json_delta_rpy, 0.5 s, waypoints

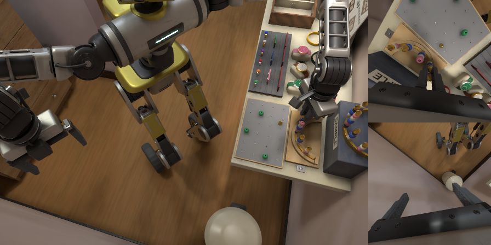R 252 -392 272, 0 0 -100, 0 100 0, 110. L 472 246 83, 0 0 -100, -93 37 0, 11. Base. Camera 627 -238 812, -43 20 -88, 56 82 -9

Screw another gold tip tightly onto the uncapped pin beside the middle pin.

{"right": {"position": {"x": 0.1, "y": 0.0, "z": 0.0}}, "left": {"rotation": {"roll": 0.0, "pitch": 0.0, "yaw": -46.8}, "grip": 0.00}, "base": {"forward": -0.3, "left": 0.0, "turn_left": 0.0}}
